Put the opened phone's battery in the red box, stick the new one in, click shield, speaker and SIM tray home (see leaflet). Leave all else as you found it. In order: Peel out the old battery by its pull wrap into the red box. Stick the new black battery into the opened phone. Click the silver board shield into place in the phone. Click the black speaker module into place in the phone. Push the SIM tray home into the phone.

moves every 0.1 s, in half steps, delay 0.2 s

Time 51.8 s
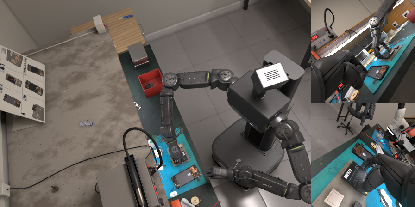C558 R469906398500600500532500405047t513510605i520568605m505570605r492534548l482534544e467847491 L509894368439579510578562488000t518463568i515462604m505463563r492466556l481468550e623874332

R521488412501488502500
R524494402498486501500
R524500402498486501500
R521508416498488501500e520514410
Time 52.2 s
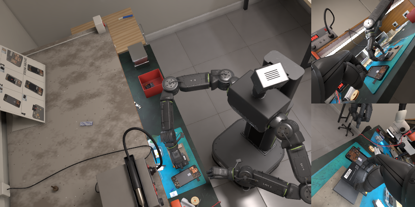C558 R471903388500600501536501407047t513510605i520568605m506570605r491535547l482535543e467846481 L509893368439579509578562488000t518463568i515462604m505463563r492466556l481468550e623874332

R516514434498492501500
R510516457
R506514477498498501500
hold
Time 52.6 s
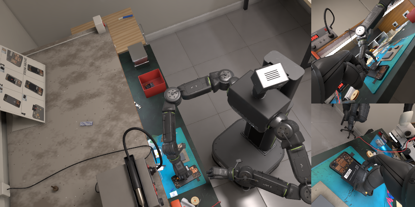C558 R474905372500600501543501410047t513510605i520568605m506570605r491535547l482535543e470849465 L509893368439579510578562488000t518463568i515462604m505463563r492466556l481468550e623874332

hold
hold
R501502502
R501506502
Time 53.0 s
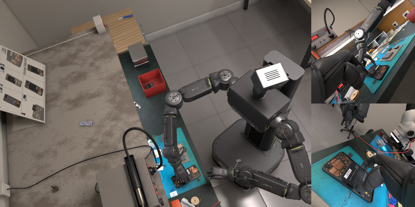C558 R475907369500600500544500410047t513510605i520568605m506570605r491535547l482535543e471850462 L509893368439579510578562488000t518463568i515462604m505463563r492466556l481468550e623874332

R500508500
R500508500
R501506502
R501504502r500501500
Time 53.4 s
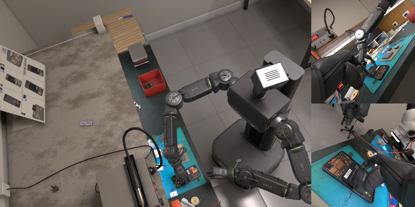C558 R475908369500600500544500410047t513510605i520568605m506570605r491535547l482535543e471851461 L509893368439579510578562488000t518463568i515462604m505463563r492466556l481468550e623874332

Rt500508499i499498500m500496499r500500501l500500501
Rt500501500i500501500m500499500r500499503l501499502
Rt500496500i500504500m500502500r500498507l501498506
Rt500495500i500504500m500502500r500499505l500499504
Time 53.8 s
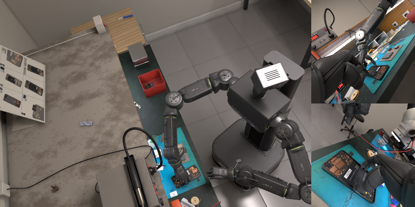C558 R475909369500600500544500410047t512510604i520569605m506571605r491535547l482535543e471851461 L509893368439579510578562488000t518463568i515462604m505463563r492466556l481468550e623874332

Rl500499502
Ri500503500r500500502l500500501
Rl500500501
Rt500496500r500500502
R501496504i500504500l500500501
R501492504t500501500i500498500m500497500l501499502
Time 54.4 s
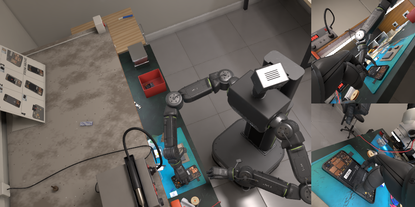C558 R475909369500600500544500410050t512508605i520571605m506572605r491534554l482533548e471851461 L509893368439579510578562488000t518463568i515462604m505463563r492466556l481468550e623874332

R501492504t500504500i500495500m500495500
Rt500504500i500495500
Rt500505500i500495500m500495500
Rt500501500i500499500m500499500
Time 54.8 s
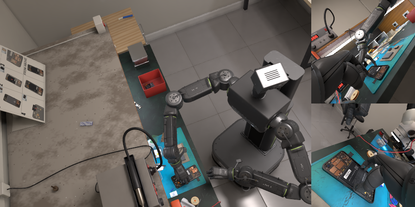C558 R475908369499600500544500410046t512510605i520568605m506569605r491534555l482533550e471851462 L509893368439579510578562488000t518463568i515462604m505463563r492466556l481468550e623874332

Rt500506500i500497500m500497500r500500499l500500499
Rt500499500i500499500m500499500r500500501l500501500
Rt500504500i500497500m500497500r500500499
Rt500500499i500499500m500499500r500500501
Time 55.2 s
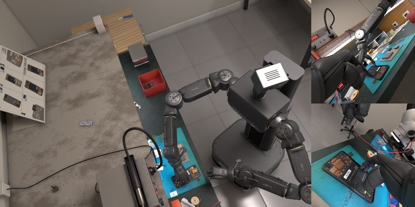C558 R475908369500600500544500410039t513514605i520565605m506566605r491534555l482533550e471851462 L509893368439579510578562488000t518463568i515462604m505463563r492466556l481468550e623874332

R501504502t500501500i501500500
R501510502i500501500l500499500
R501516502
R501520502
R502524503
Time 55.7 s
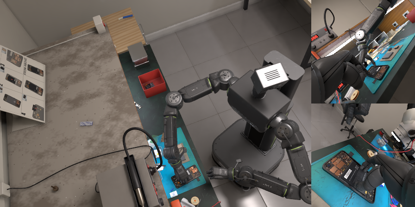C558 R475909369500600500544500410037t513514605i520564605m505564605r491534556l482533550e471851462 L509893368439579510578562488000t518463568i515462604m505463563r492466556l481468550e623874332

R499528503m500501500
R499528503
R499528503502498499500
R499522503
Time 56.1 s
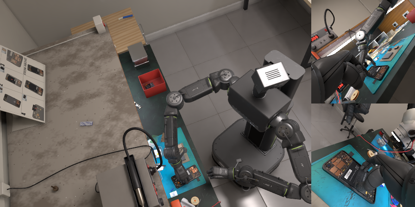C558 R475909369499600500544500410037t512514604i520564605m505564605r491534556l482532550e471852461 L510893368439579509578562488000t518463568i515462604m505463563r492466556l481468550e623874332

R499512503i500502501
R499500503t501501500
R501484504m500502501e498486504
R502468503e498480504
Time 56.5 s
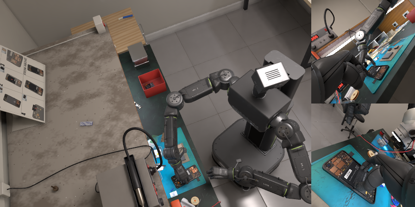C558 R475909369500600500544500410037t512514604i520564605m505564605r491534556l482532550e471852461 L509894368439579510578562488000t518463568i515462604m505463563r492466556l481468550e623874332

R502456503m499500500e498472504
R502464503i500499499m500499499
Rt500499500
hold
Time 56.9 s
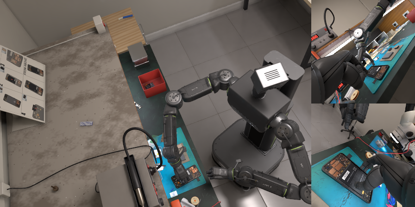C558 R475904369500600500544500410038t513515604i520566606m505565605r491534556l482532550e471849462 L509893368439579510578562488000t518463568i515462604m505463563r492466556l481468550e623873332

hold
R501498502
Rm500500501
Rt500498500i500504501m500496499
Rt500490501i498512502m499486491
Rt500483501i496517501m499475475
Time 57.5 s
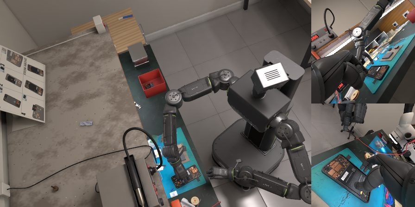C558 R475903369500600500544500410038t513514604i520564605m505565605r491534556l482532550e471848462 L509893368439579510578562488000t518463568i515462604m505463563r492466556l481468550e623873332

Rt500481499i494519498m500478466
Rm501487468
Rt500491498i497507498m501495484
Rm500498494
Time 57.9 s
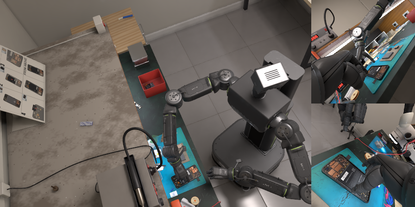C558 R475903369500600500544500410050t513498605i516582606m504541582r491534556l482532550e471848462 L509893368439579510578562488000t518463568i515462604m505463563r492466556l481468550e623873332

Rm500500497
hold
R500498507t500508501i499495501
R498498523500502500500t500511497i499490497
R495498547500504500500t500512494i500488492
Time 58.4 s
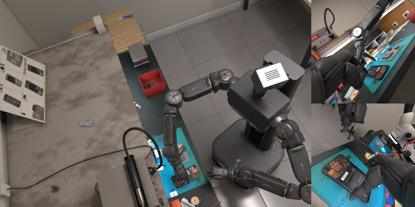C558 R475903369500600500544500410060t513489603i513588604m505537563r491534556l482532550e471848462 L509893368439579510578562488000t518463568i515462604m505463563r492466556l481468550e623873332

R491498580500506500500t500512488i500490489
R488498609499508498500t500511489i500491488
R486498627499510498500t501512492i501490493e482486625 Le496500498
R486498634500510500500t501510496i501490496
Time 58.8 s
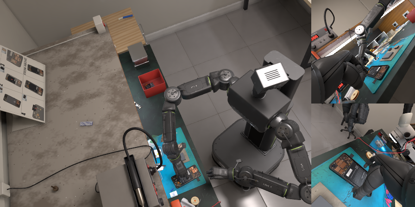C558 R474903376500600500543501410038t513504598i513573598m505537563r491534556l482532550e469847469 L509893368439579510578562488000t518463568i515462604m505463563r492466556l481468550e623873332

R486496634500510500500t500501499i501498499m500500499r500500499
R487498629502510499500t500499500i500499500m500499500
R489504618502510499500t500502500i500498500m500499500
R491512595502508499500m500500501
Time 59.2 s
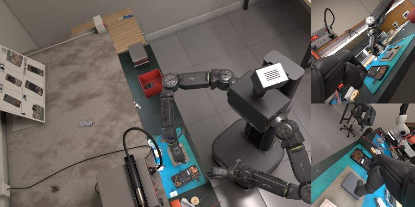C558 R472902397499600499537500407021t514516590i514563591m505537562r491534556l482532550e467845491 L509893368439579510578562488000t518463568i515462604m505463563r492466556l481468550e623873332

R494516564
R496516534i500498500m500501499
Rt500499500i500499500m500500499
Rt500499500i500499500
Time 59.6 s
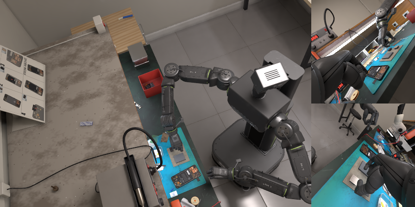C558 R470904415500600499532499405019t514517591i514561591m505536563r492534555l482532550e470846508 L509893368439579510578562488000t518463568i515462604m505463563r492466556l481468550e623873332

Rt500501500i500501500
hold
Rt500501500
R503502501
R503512501
R503522501e497502492
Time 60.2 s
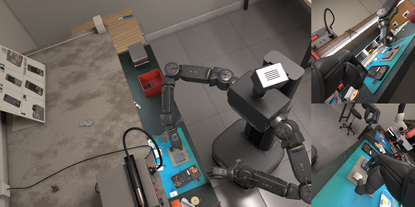C558 R470905416500600500532500405018t514518591i514561591m505536562r492534555l482532550e470847509 L509893368439579510578562488000t518463568i515462604m505463563r492466556l481468550e623873332

R503528501
R503526501t500504500i500496500
R503518501t501505500
Ri501495500
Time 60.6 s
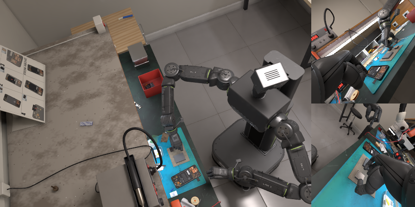C558 R470908416500600500532500405018t514518591i514561591m505536562r492534555l482532550e470847509 L509893368439579510578562488000t518463568i515462604m505463563r492466556l481468550e623873332

Ri500495500
Ri501495500
Rt500501500i501495500
Rt500502500i501495500m500500501
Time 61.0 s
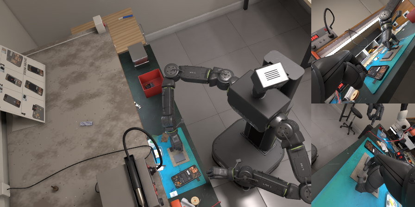C558 R470911416500600500532500405011t515523591i514556591m505536562r492534555l482532550e470848508 L509893368439579510578562488000t518463568i515462604m505463563r492466556l481468550e623873332

Ri500497500
Rt500502499i500498499m500501500
Rt500504498i500496498m500500497r500500498l501500498
hold
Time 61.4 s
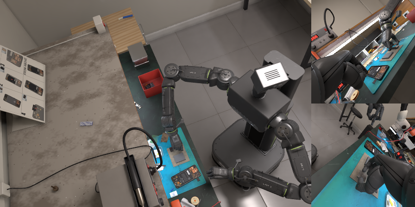C558 R470910416500600500532500405008t515523591i515552592m505536562r492534555l482532550e470848508 L509893368439579510578562488000t518463568i515462604m505463563r492466556l481468550e623873332

Rt500505498i501494498m500500497r500500497
Rm500500497l501500498
Rr500500498
Rm500500497r500500498l500500498
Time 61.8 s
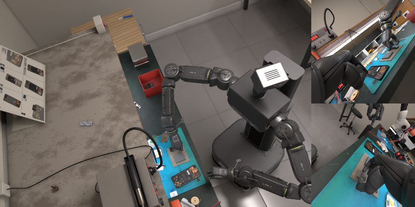C558 R470910416500600500532500405008t515523591i515552592m505536559r492533553l483532548e470848508 L509893368439579510578562488000t518463568i515462604m505463563r492466556l481468550e623873332

R501496502
R503492498
R508486487m500501498r500501498l500501499
R516482473
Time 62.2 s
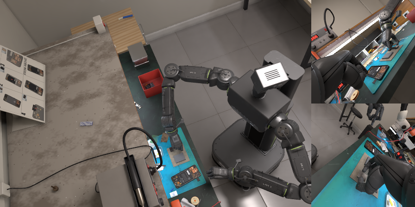C558 R470910416500600500532500405008t515523591i515552592m505537556r492533551l482532546e470848508 L509893368439579510578562488000t518463568i515462604m505463563r492466556l481468550e623873332

R527482453500498500500
R535484436500496500500
R544490421500494500500r500501499l500501499e489494421
R548494413500492500500e489492407
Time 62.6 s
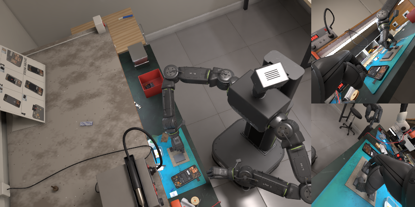C558 R473908410500600500533500406009t515523591i515552592m505538554r492534549l482533545e469847505 L509893368439579509578562488000t518463568i515462604m505463563r492466556l481468550e623873332

R550498409498490501500e493494406
R550498409498490501500e498496403
R550498409498490501500
R550498412498490501500
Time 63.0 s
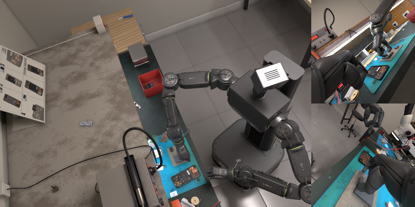C558 R480907395500600500538500407009t515523591i515552592m505538554r492535548l482534544e467846490 L509893368439579509578562488000t518463568i515462604m505463563r492466556l481468550e623873332

R547504419500490500500
R539508429
R530512444497496499500
R522514461497498499500
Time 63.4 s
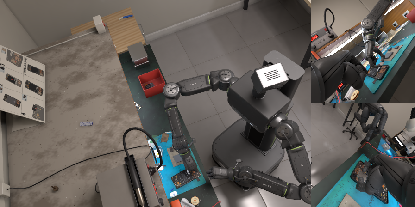C558 R488907380500600501543501410009t515523591i515552592m505538554r492535548l482534544e468847474 L509893368439579509578562488000t518463568i515462604m505463563r492466556l481468550e623873332

R515514476
R508510487
hold
hold
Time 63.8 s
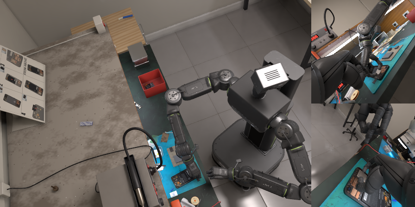C558 R492910373500600500544500410009t515523591i515552592m505538554r492535548l482534544e470849465 L509893368439579510578562488000t518463568i515462604m505463563r492466556l481468550e623873332

hold
R501502502e502494492
R501506502e502496492
R501508502e502500492
R501508502500502500500e502506496
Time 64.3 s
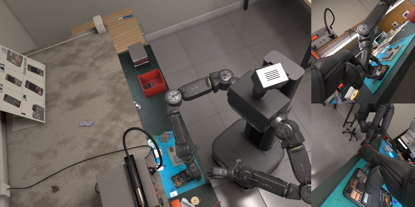C558 R492910372500600500544500410009t515523591i515552592m505538554r492535548l482534544e470849464 L509893368439579510578562488000t518463568i515462604m505463563r492466556l481468550e623873332

hold
R501502502t500504499i501496498
Rt500501499i500498499
Rt500499500i500501500
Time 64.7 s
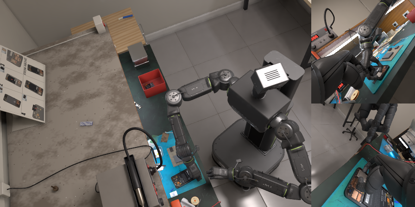C558 R492912372500600500544500410009t515523591i515552592m505538554r492535548l482534544e470849463 L509893368439579510578562488000t518463568i515462604m505463563r492466556l481468550e623873332

Rt500498500i500502500
Ri500502500
Rt500499500
R501498502t500501500
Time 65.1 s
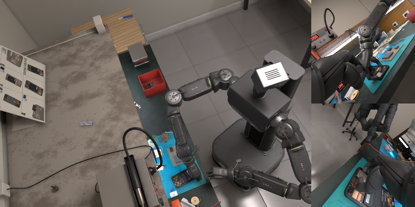C558 R492912372500600500544500410010t515523591i515553592m505538554r492535548l482534544e470849463 L509894368439579510578562488000t518463568i515462604m505463563r492466556l481468550e623873332

R502494499497500499500
R502490496494500499500i499501501
R505490489488498496500i499502500m500499502r500500502l500500501
R506494487483498492500t500501500i500501500m500499505r500500503l500499503
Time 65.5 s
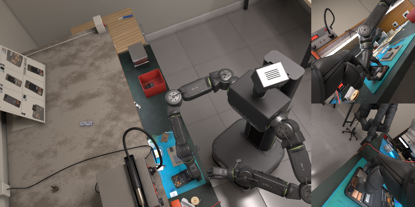C558 R492912372500600500544500410011t515522591i515554592m505538554r492535548l482534544e470849463 L509893368439579510578562488000t518463568i515462604m505463563r492466556l481468550e623873332

R504504488486498493500t500501499m500500505r500499503
R503512493i500500499m500500505r500500502l500500503
R502520499m500500504r500500502
R503522501r500500502l500500501
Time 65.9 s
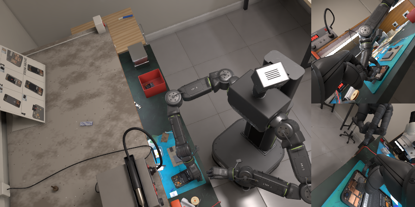C558 R493911369504600492544491411010t515523591i515555592m505537558r492535551l482534547e470852464 L509893368439579510578562488000t518463568i515462604m505463563r492466556l481468550e623873332

R501528502l500500501
R503530501r500500502
R502530499r500499502l501499502
R502526499t500498505
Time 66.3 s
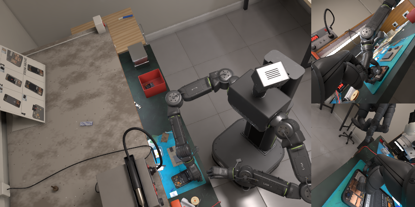C558 R493913369504599491545490411008t514525587i514556591m505537562r492534553l481534548e470854464 L509893369439579509578562488000t518463568i515462604m505463563r492466556l481468550e623873332

R503516498t501497506
R503506498i500498500
R503492498t501500504i501496498m500500498r500500498l500500498
R503478498t500497503i500499500m500500501r499500500l500501500
